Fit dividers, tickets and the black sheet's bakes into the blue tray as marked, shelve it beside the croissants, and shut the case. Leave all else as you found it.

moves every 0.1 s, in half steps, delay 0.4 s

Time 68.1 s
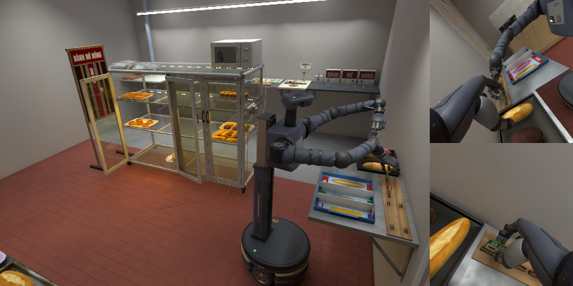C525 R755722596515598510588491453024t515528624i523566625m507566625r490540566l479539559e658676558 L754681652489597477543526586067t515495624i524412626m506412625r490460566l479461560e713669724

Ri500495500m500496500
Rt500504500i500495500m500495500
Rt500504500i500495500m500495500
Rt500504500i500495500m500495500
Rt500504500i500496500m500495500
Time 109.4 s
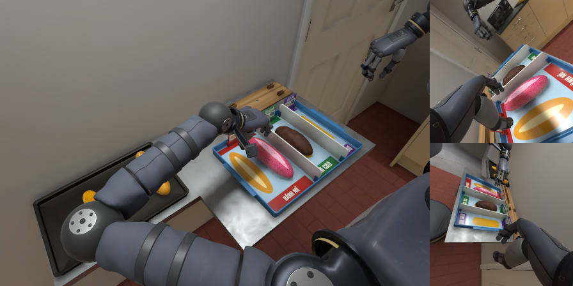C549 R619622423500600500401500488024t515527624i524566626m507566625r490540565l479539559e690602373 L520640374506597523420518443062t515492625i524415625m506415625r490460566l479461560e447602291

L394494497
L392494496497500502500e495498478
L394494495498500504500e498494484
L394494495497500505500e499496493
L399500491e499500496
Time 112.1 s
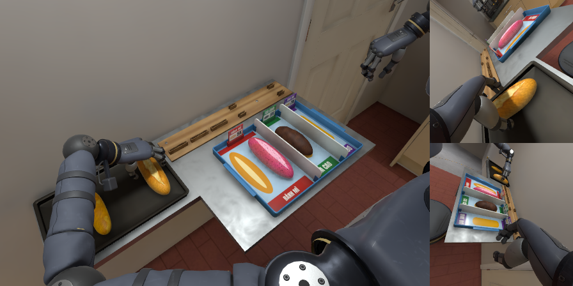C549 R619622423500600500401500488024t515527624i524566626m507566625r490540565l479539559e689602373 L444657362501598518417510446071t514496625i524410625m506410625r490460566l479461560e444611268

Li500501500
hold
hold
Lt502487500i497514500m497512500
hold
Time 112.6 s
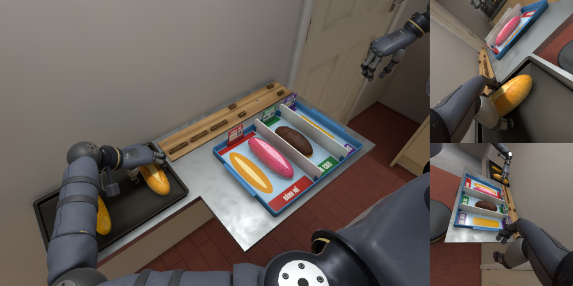C549 R619622423500600500401500488024t515527624i524566626m507566625r490540565l479539559e689602373 L444662361501598518417510446071t514496625i524409625m506410625r490460566l479461560e444613268

Lm498512500
hold
hold
hold
hold
hold
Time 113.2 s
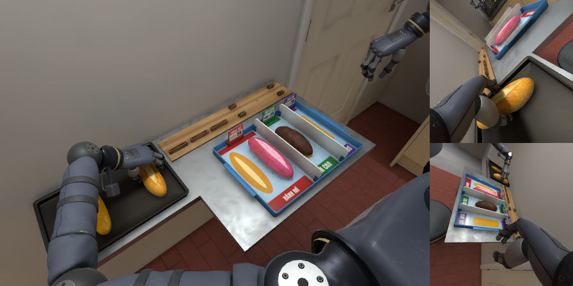C549 R619622423500600500401500488024t515527624i524566626m507566625r490540565l479539559e689602373 L444662361501598518417510446050t516486625i521422626m504421626r490460566l479461560e444613268

hold
L500486500
L500472500
L508456501
L518446501e498476497
L535436503
L554432503
L570442501
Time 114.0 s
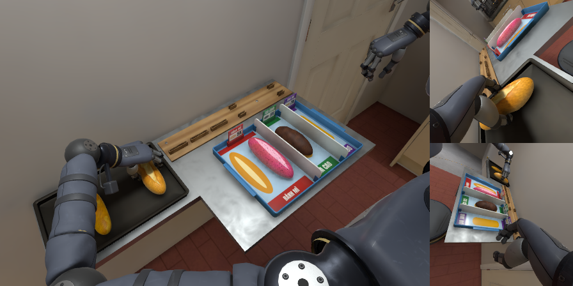C549 R619622423500600500401500488024t515527624i524566626m507566625r490540565l479539559e689602373 L444659361501598517417510446048t516486625i521422626m504423626r490460566l479461560e444612268

L580458501
L588476499
L597490497
L599498496e499490498
L600500495
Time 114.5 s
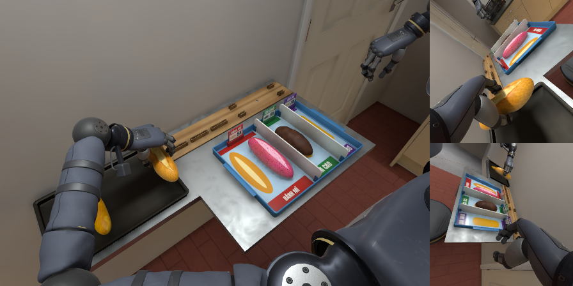C549 R619622423500600500401500488024t515527624i524566626m507566625r490540565l479539559e689602373 L457643362500598517417510446048t517486625i521423626m504423626r490460566l479461560e444607266

L602500496
L602500496
L600500498
L596502498
L588508505497496502500e504488550
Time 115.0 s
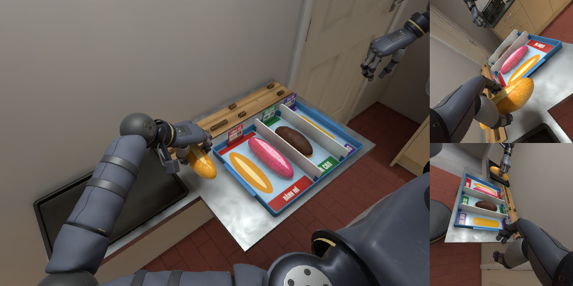C549 R619622423500600500401500488024t515527624i524566626m507566625r490540565l479539559e689602373 L484641361500598517417510445048t517486625i521423625m504423626r490460566l479461560e444605266

L577514511493494508500e508478565
L571518515491492512500e514482578
L565518518491492512500e519488582
L547516514493494508500e518486562
Re500504500 L529510508495496507500e513490539
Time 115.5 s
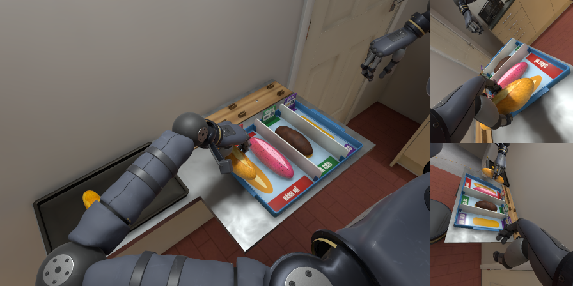C549 R619622423500600500401500488024t515527624i524566626m507566625r490540565l479539559e689602373 L507642361499599516417509444048t517485625i521423625m504423626r490460566l479461560e444604275

L512502503
hold
hold
hold
hold
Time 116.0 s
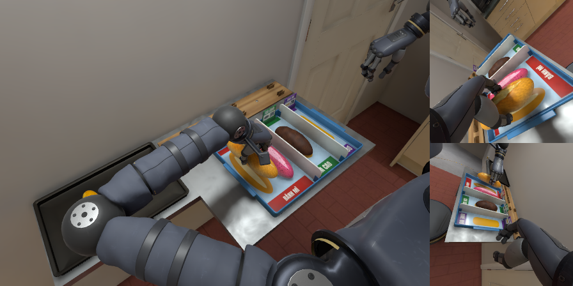C549 R619622423500600500401500488024t515527624i524566626m507566625r490540565l479539559e689602373 L522646365489599509420497440047t517485625i521423625m504423626r490460566l479461560e448600293

hold
L500512500
L500526500
L500538500
L502544499
L502542499
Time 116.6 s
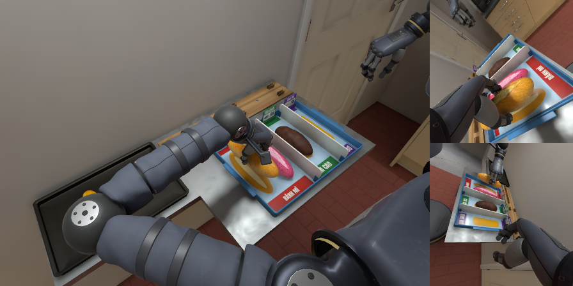C549 R619622423500600500401500488024t515527624i524566626m507566625r490540565l479539559e690602373 L522646365489599509420497439047t517485625i521423625m504423626r490460566l479461560e448599294

L500534500
L500530500
L500526500
L500518500
L500510500
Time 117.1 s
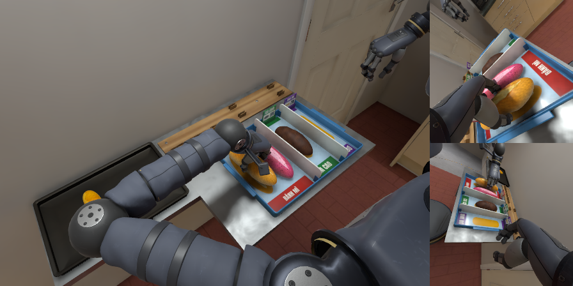C549 R619622423500600500401500488024t515527624i524566626m507566625r490540565l479539559e690602373 L522657365489599509420497439047t517485625i521423625m504423626r490460566l479461560e448605294

L500506500
hold
hold
hold
Lt498507500i504491500m503490500
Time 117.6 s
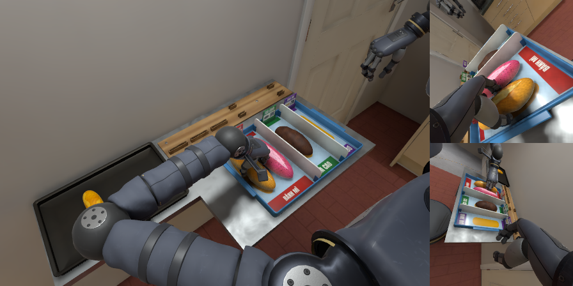C549 R619622423500600500401500488024t515527624i524566626m507566625r490540565l479539559e690602373 L522662365489599509420497439047t517485625i521423625m504423626r490460566l479461560e448608294

Lt498508499i504489499m504488499
Lt498509499m504488499
Lt499503500i501498500m503492499
L500494500t500501500i499501501m502494500
L500482500m501496500
L500464500i499501500m500498500e498474501
L502448499
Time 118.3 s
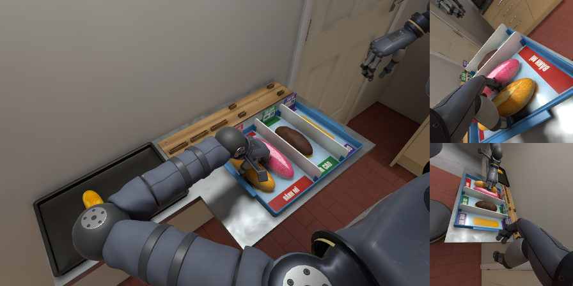C549 R619622423500600500401500488024t515527624i524566626m507566625r490540565l479539559e690602373 L522662365489599509421497439061t515491624i524414625m506416625r490460566l479461560e448608294

L496432498m499503500
L485420497t500499500m498504501
L464430493m498504501
L438456486499500498500
L415480480
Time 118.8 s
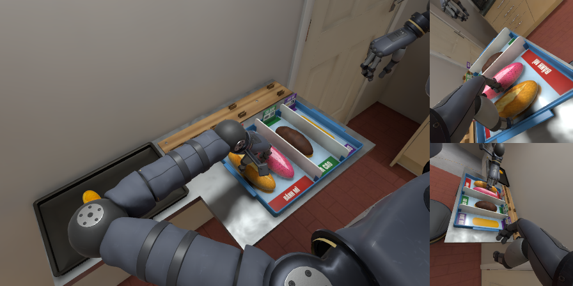C549 R619622423500600500401500488024t515527624i524566626m507566625r490540565l479539559e690602373 L522655365489599509420497439065t515492624i523414625m508410625r490460566l479461560e448603294

L402492476499502498500
L398496474499502498500e489508422
L396498475498502497500e494502428
L396496475
L396496475
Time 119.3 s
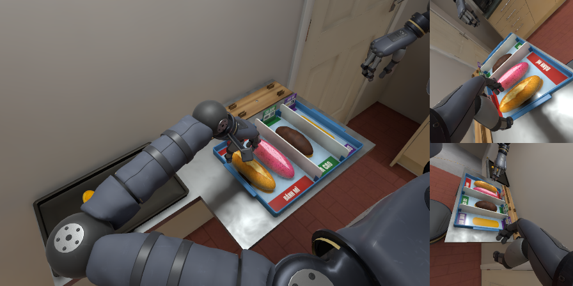C549 R619622423500600500401500488024t515527624i524566626m507566625r490540565l479539559e690602373 L512640363490599509420497439062t515492624i523414625m506414626r490460566l479461560e445599283

L396496475497502500500
L396498475
L396496475499500498500
L396496475499500498500
L396496475
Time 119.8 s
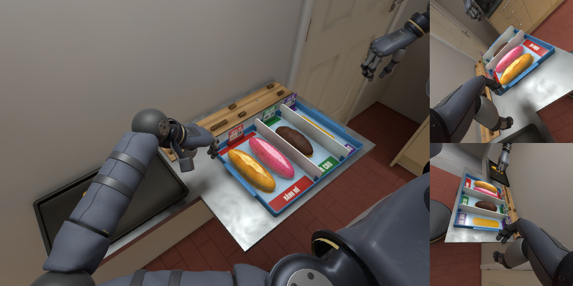C549 R619622423500600500401500488024t515527624i524566626m507566625r490540565l479539559e690602373 L481639355492599508420498441062t515492624i523414625m506414626r490460566l479461560e444602264

L396496475497502500500e502494499
L396496475e499492506
L397496476499500498500e498496514
L401502474499500498500e496502521
L405512470e497498522
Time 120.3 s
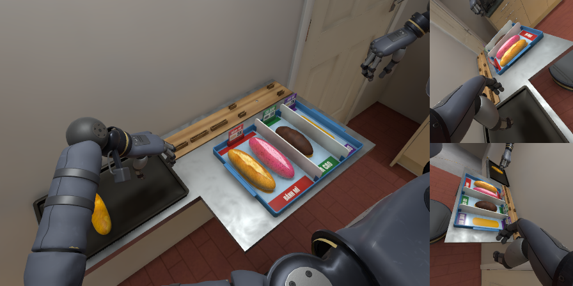C549 R619622423500600500401500488024t515527624i524566626m507566625r490540565l479539559e690602373 L453638348494600507419499441062t515492624i523414625m506414626r490460566l479461560e444603257

L412528463497502500500
L420542456
L438548460
L458536469
L479520483
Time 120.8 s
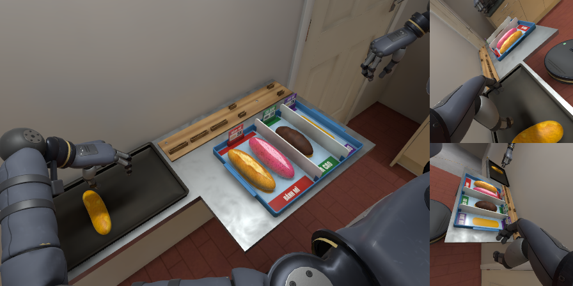C549 R619622423500600500401500488024t515527624i524566626m507566625r490540565l479539559e690602373 L426639341496600506418500442062t515492624i523414625m506414626r490460566l479461560e444602260

L492508493
hold
hold
hold
L503512500t500497500i500501500m500501499
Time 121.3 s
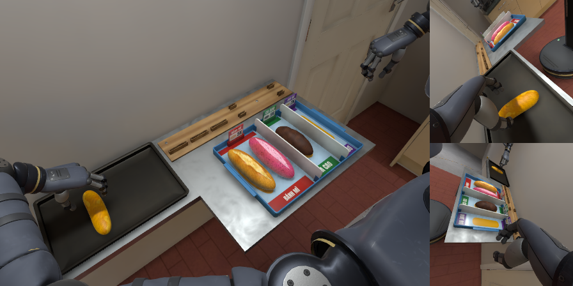C549 R619622423500600500401500488024t515527624i524566626m507566625r490540566l479539559e690602373 L411648332496600505418500443062t515492624i523414625m506414626r490460566l479461560e444605262

L504526499501500502500t500491500i500504500m500504499r500500498l500500499
L504534499t500497500i500502500m500502500r500500499l500499500
L502538499t500491500i500505500m500505500r500500498l500499498
L500536500502500499500t500503500i501500500m500500501r500500501l500500501
L500534500
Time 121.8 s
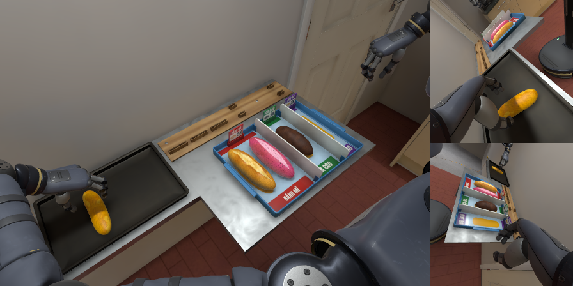C549 R619622423500600500401500488024t515527624i524566626m507566625r490540565l479539559e690602373 L411650332496600505418499443060t515490624i523415625m506415625r490460566l479461560e444605262

L500528500i500499500
L500522500
L500516500
L500510500
hold
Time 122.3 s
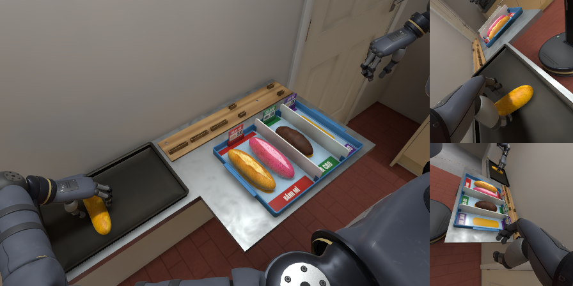C549 R619622423500600500401500488024t515527624i524566626m507566625r490540565l479539559e690602373 L411660331496600506418500443055t515487624i524418625m506417626r490460566l479461560e444609261

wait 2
Lt502489500i497510500m498511499
L500500500
Li498510500
Lt500496500m500504500
hold
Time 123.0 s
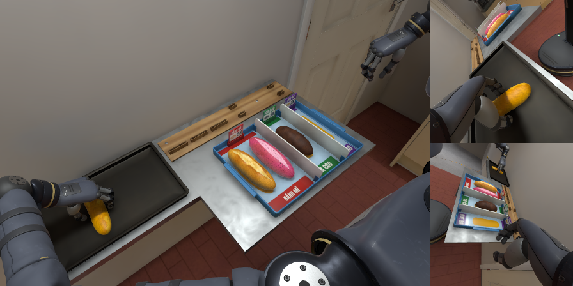C549 R619622423500600500401500488024t515527624i524566626m507566625r490540565l479539559e690602373 L411663332496600506418500443056t515489624i524418625m506417626r490460566l479461560e444610261

hold
Li500501500
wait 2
L500486500
L503472500
L510456503
L521446507e498480491
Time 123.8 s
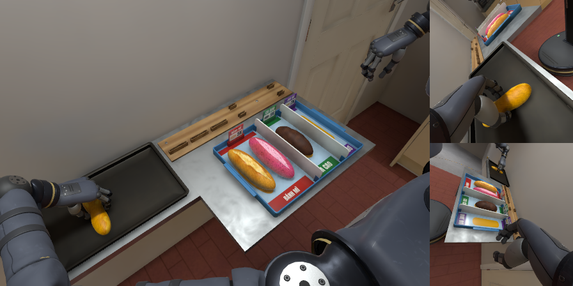C549 R619622423500600500401500488024t515527624i524566626m507566625r490540565l479539559e690602373 L411663332496600506418500443036t516480625i521428626m504428625r490460566l479461560e444610261

L540438512e501478482
L558434518e501480479
L567432521e504484482
L571436523e501484489
L578454525
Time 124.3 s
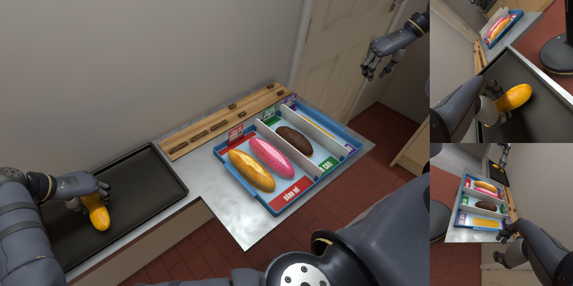C549 R619622423500600500401500488024t515527624i524566626m507566625r490540565l479539559e690602373 L414654332496600506418500443036t516479625i521428626m504428625r490460566l479461560e444607260

L587472526
L592486527
L596494528
L598500530
L599500529
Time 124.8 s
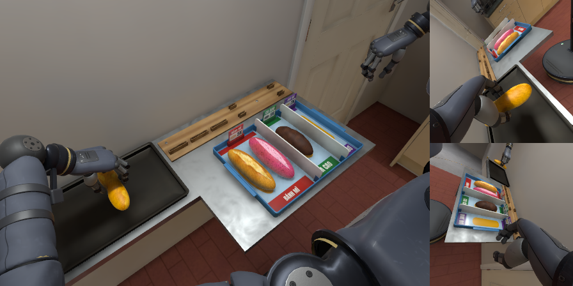C549 R619622423500600500401500488024t515527624i524566626m507566625r490540565l479539559e690602373 L432638338495600506418500443036t516479625i521428626m504428625r490460566l479461560e444603255

Re500502500 L598500527e498492517
L598500527
L596498528
L596500528
L596500528
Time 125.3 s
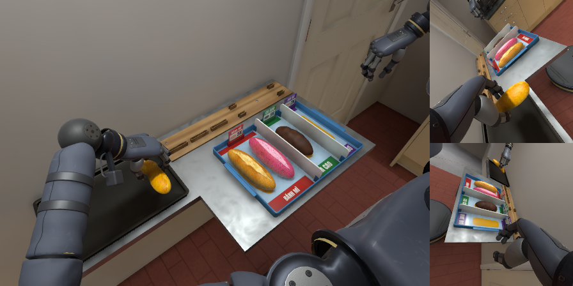C549 R619622423500600500401500488024t515527624i524566626m507566625r490540565l479539559e690602373 L458636346495600506418499443036t516479625i521428626m504429625r490460566l479461560e444603255

L599500529e498490550
L599498529e501488560
L598498530e505488568
L596500534500500500500e509486577
L592500539498500501500e514480583
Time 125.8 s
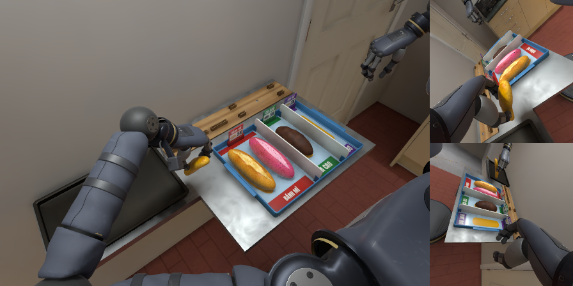C549 R619622423500600500401500488024t515527624i524566626m507566625r490540565l479539559e690602373 L484637353495600506418500443036t516479625i521428626m504429625r490460566l479461560e444602265

L588500547
L586498554500498503500
L586498554498498504500
L586500554
L586500554500498503500e555478592
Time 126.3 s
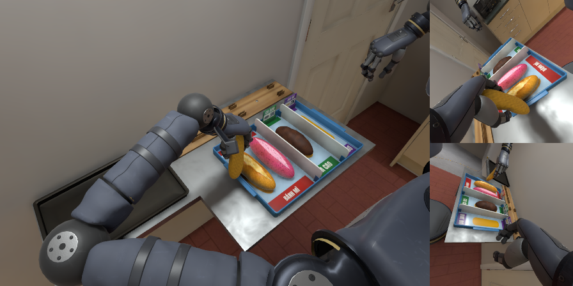C549 R619622423500600500401500488024t515527624i524566626m507566625r490540565l479539559e689602373 L510636362495600505418499443036t516479625i521428626m504429625r490460566l479461560e446597285

L586500554500498503500e562476589
L586498554500498503500e566484583
L586500554498498501500e572488578
L586500554498498501500e578488573
L586500554500498503500e580492566
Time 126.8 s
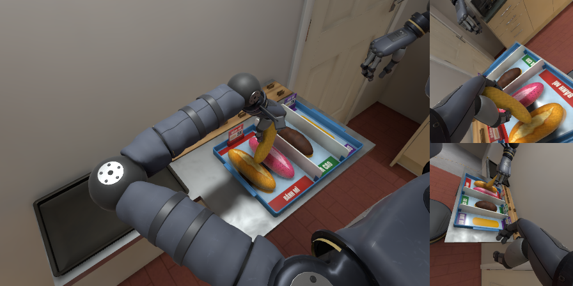C549 R619622423500600500401500488024t515527624i524566626m507566625r490540565l479539559e689602373 L534637377492600503419495442036t516479625i521428626m504429625r490460566l479461560e457593311

L586500554500498503500e587492562
L584502551500500503500e590496556
L573512547498500501500e582502545
L562524543e568514535
L551534536
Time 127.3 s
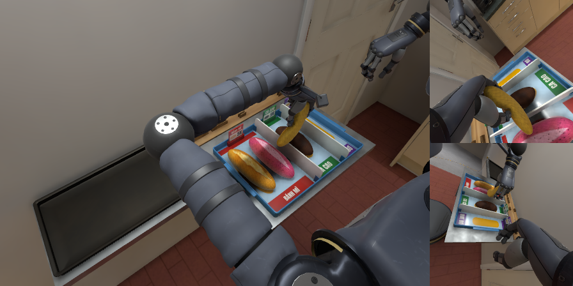C549 R619622423500600500401500488024t515527624i524566626m507566625r490540565l479539559e690602373 L555637391490599500420492441036t516479625i521428626m504429625r490460566l479461560e477589332

L542540531
L530532522
L520522515
L509512505
hold
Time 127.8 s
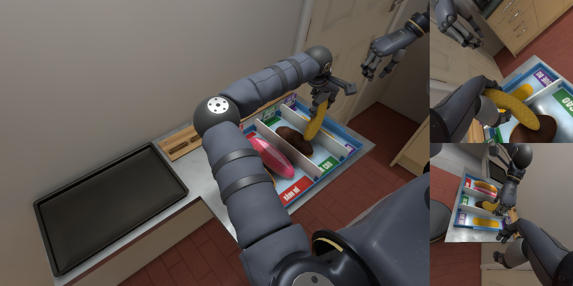C549 R619622423500600500401500488024t515527624i524566626m507566625r490540565l479539559e690602373 L576641405488599499420489440036t516479625i521428626m504429625r490460566l479461560e498591344

hold
hold
hold
L500498500501498502500
hold
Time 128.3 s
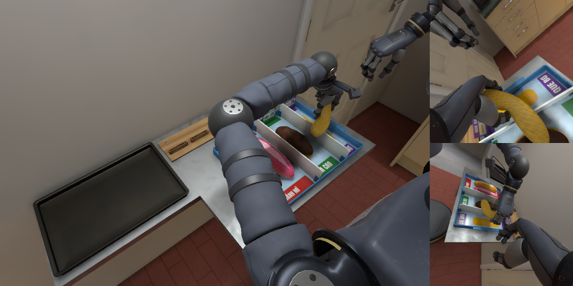C549 R619622423500600500401500488024t515527624i524566626m507566625r490540565l479539559e690602373 L581647408488599499420490441035t515479625i521428626m504429625r490460566l479461560e504595346

L500500500500500500500
hold
hold
L498512501
L498526501
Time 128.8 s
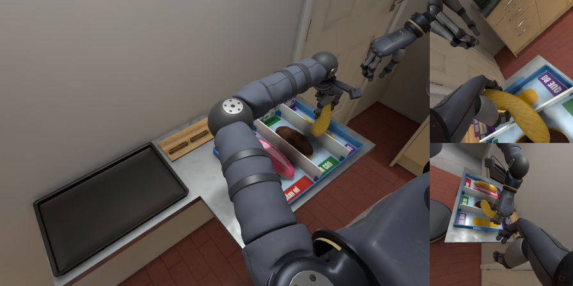C549 R619622423500600500401500488024t515527624i524566626m507566625r490540566l479539559e690602373 L581646408487599500421490440035t516479625i521428626m504429625r490460566l479461560e504594346

L498536504
L498538504
L498534501e500534503
L499528498e500532503
L499520498e497522500
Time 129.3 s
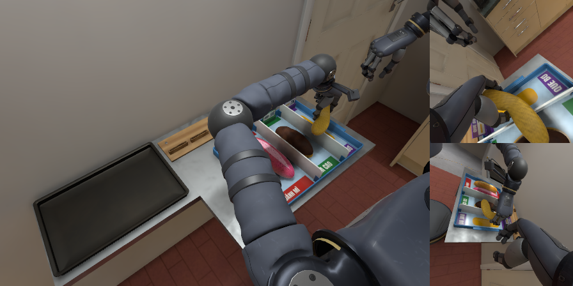C549 R619622423500600500401500488024t515527624i524566626m507566625r490540566l479539559e690602373 L581648408488599499421490440035t516479625i521428626m504429625r490460566l479461560e504596346

L499510498e501506502
hold
hold
hold
hold
